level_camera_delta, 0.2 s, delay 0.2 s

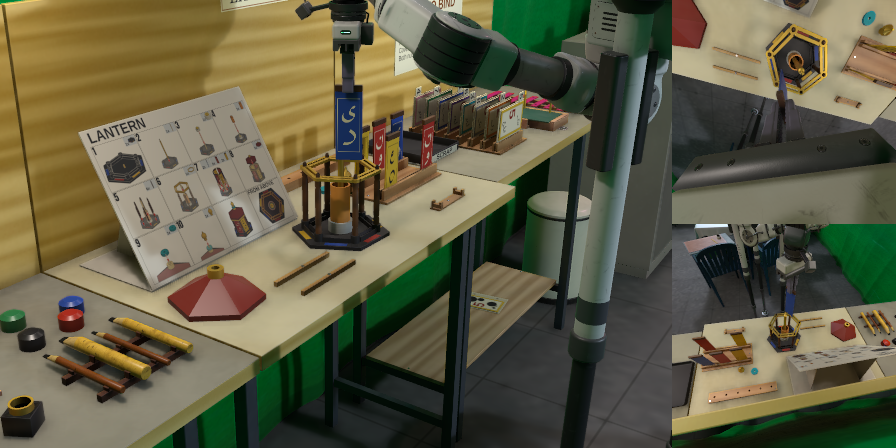R 23 363 1565, 1 100 0, 9 0 100, 7. Base. Camera 677, 0 38 93, 100 0 0

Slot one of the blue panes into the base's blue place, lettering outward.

R481513496499505501493 B500500500
